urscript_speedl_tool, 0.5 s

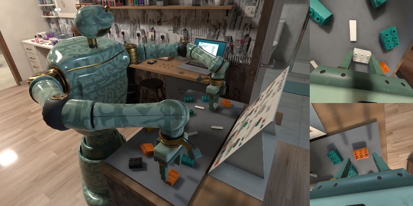R 29 484 401, -1 100 1, -61 0 -79, 66. L 274 512 814, 0 100 0, 63 0 78, 47. Base. Camera 544, -2 51 86, 100 5 0

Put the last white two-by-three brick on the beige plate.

speedl(in_tool([0.000, 0.000, 0.000, 0.00, 0.00, 0.00]), a=5) # right
rq_move(102) # right
speedl(in_tool([0.025, -0.066, -0.047, 0.00, 0.00, 0.58]), a=5) # left
rq_move(170) # left
set_base([0.000, 0.000, 0.000])
